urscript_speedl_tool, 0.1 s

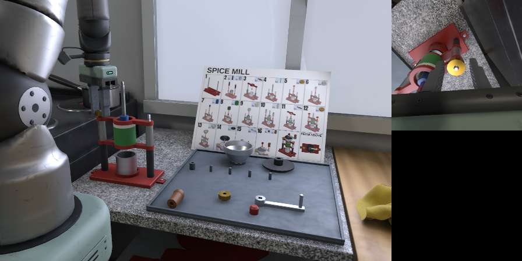R -253 229 891, -1 100 0, -73 0 69, 41. Camera 414, 0 30 95, 100 -1 0

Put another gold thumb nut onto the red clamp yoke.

speedl(in_tool([0.001, 0.002, -0.021, 0.00, 0.00, 0.00]), a=5)
rq_move(160)
